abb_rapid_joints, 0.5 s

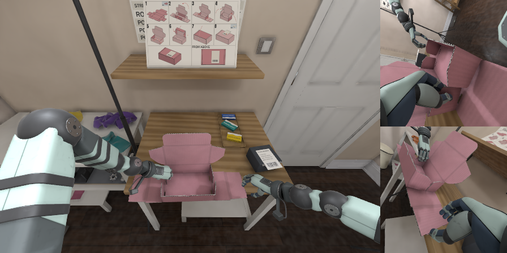R joints 99 84 50 123 13 4 -98, 418 -251 839, 11 22 -97, 80 56 22, 35, tips 13 16 104, 17 63 105, 3 64 106, -11 64 102. L joints 118 11 2 107 -33 1 -104, 482 114 823, 35 0 -94, 1 100 0, 0, tips 13 -35 104, 17 -45 105, 6 -43 105, -10 -42 102. Torso joints 715. Base. Head 0 42. Camera 137 -2 1456, 74 0 -67, 0 -100 0
T_ROB_R: MoveAbsJ [98.9,84.3,50.4,122.5,13.0,3.7,-98.3], vmax, fine, tool0;
T_ROB_R: g_MoveTo 35.3;
T_ROB_R: Set_thumb [12.6,15.5,104.2];
T_ROB_R: Set_index [17.2,63.1,105.3];
T_ROB_R: Set_middle [3.2,63.6,105.7];
T_ROB_R: Set_ring [-10.5,64.4,102.3];
T_ROB_L: MoveAbsJ [118.1,11.4,2.0,106.9,-32.9,0.9,-104.4], vmax, fine, tool0;
T_ROB_L: g_MoveTo 0.0;
T_ROB_L: Set_thumb [12.7,-34.7,104.1];
T_ROB_L: Set_index [16.5,-45.0,104.7];
T_ROB_L: Set_middle [5.6,-43.2,105.1];
T_ROB_L: Set_ring [-10.3,-41.8,101.8];
Set_torso [715.5];
Set_base [0.0,0.0,0.0];
Set_head [0.1,41.9];

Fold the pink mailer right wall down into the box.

T_ROB_R: MoveAbsJ [89.5,84.0,42.2,104.1,-8.6,-33.2,-120.0], vmax, fine, tool0;
T_ROB_R: g_MoveTo 35.6;
T_ROB_R: Set_thumb [12.8,15.3,104.0];
T_ROB_R: Set_index [16.9,63.2,105.3];
T_ROB_R: Set_ring [-10.5,64.2,102.3];
T_ROB_L: MoveAbsJ [117.7,11.4,2.0,106.4,-32.8,0.5,-104.2], vmax, fine, tool0;
T_ROB_L: g_MoveTo 0.3;
T_ROB_L: Set_thumb [14.8,-62.0,90.0];
T_ROB_L: Set_index [16.6,-27.6,96.1];
T_ROB_L: Set_middle [4.3,-33.4,99.4];
T_ROB_L: Set_ring [-10.7,-40.7,101.5];
Set_base [0.1,0.0,0.0];
